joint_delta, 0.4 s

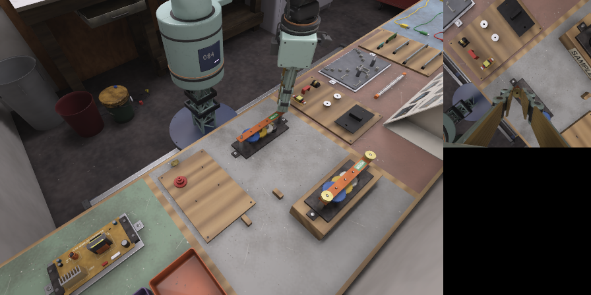R joints 8 33 123 0 24 -50, 650 -93 105, 0 0 -100, 67 -74 0, 23. Torso joints 167. Camera 1000 -601 648, -49 36 -79, 63 77 -4

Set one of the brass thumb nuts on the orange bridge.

R501508502504489540478
